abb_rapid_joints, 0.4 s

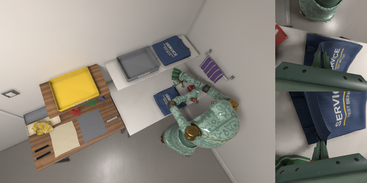R joints 66 10 -47 73 95 -122 -92, 578 -61 845, 1 21 -98, 5 98 21, 2. L joints 80 -4 -89 95 122 -136 -34, 364 -52 844, 1 21 -98, 5 98 21, 6. Torso joints 267. Base. Camera 224 781 2344, 31 -26 -92, -50 -86 7
T_ROB_R: MoveAbsJ [65.6,10.4,-47.0,72.8,95.4,-121.8,-91.7], vmax, fine, tool0;
T_ROB_R: g_MoveTo 1.8;
T_ROB_L: MoveAbsJ [79.7,-3.6,-88.9,95.5,121.5,-135.5,-33.8], vmax, fine, tool0;
T_ROB_L: g_MoveTo 6.2;
Set_torso [267.4];
Set_base [0.0,0.0,0.0];

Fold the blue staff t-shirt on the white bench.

T_ROB_R: MoveAbsJ [60.8,12.4,-44.3,72.9,91.5,-115.0,-99.6], vmax, fine, tool0;
T_ROB_L: MoveAbsJ [76.7,-8.5,-91.7,87.5,118.3,-135.6,-35.8], vmax, fine, tool0;
T_ROB_L: g_MoveTo 7.5;
Set_base [0.0,-0.1,0.0];
